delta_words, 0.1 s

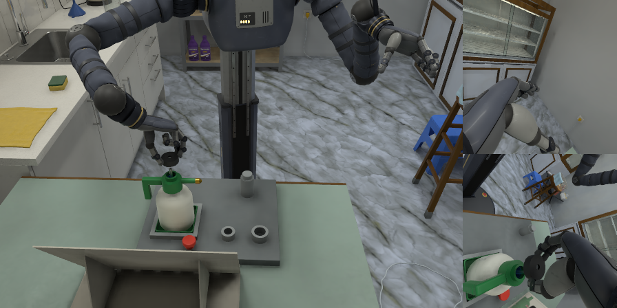R -177 635 857, 21 95 -24, 77 -1 64, 39, tips 15 20 124, 24 75 125, 6 74 125, -10 43 56, -22 42 51. L 420 419 910, -17 52 -84, -96 12 27, 96, tips 15 12 123, 21 -106 124, 4 -106 125, -13 -107 122, -28 -104 102. Base. Camera 899, -1 59 81, 100 2 0

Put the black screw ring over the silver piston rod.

R right 1 down 8 near 8 ccw 6 close 15t501516497i499493499m500492498r500500500l500500500 L away 1 B500500500
